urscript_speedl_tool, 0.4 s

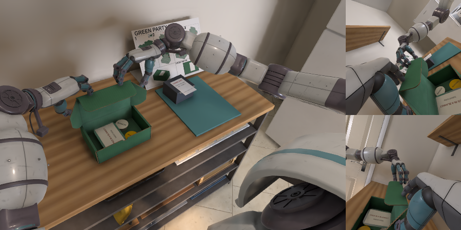R -111 568 728, -31 86 -40, -83 -45 -32, 71, tips 19 13 153, 31 105 155, 6 105 154. L -277 566 600, 9 85 52, -54 48 -69, 73, tips 19 -10 153, 30 -104 155, 6 -104 154. Base. Camera 1650, 7 71 70, 100 -9 0

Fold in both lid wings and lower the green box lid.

speedl(in_tool([0.025, 0.036, 0.034, -0.22, -0.05, 0.37]), a=5) # right
rq_move(116) # right
set_thumb([0.001, -0.004, 0.000]) # right
set_index([-0.001, 0.003, 0.000]) # right
set_middle([0.000, 0.000, 0.000]) # right
speedl(in_tool([0.040, -0.034, 0.017, 0.03, -0.16, -0.41]), a=5) # left
rq_move(132) # left
set_thumb([0.001, -0.017, 0.000]) # left
set_index([0.000, 0.010, 0.000]) # left
set_middle([0.000, 0.009, 0.000]) # left
set_base([0.000, 0.000, 0.000])
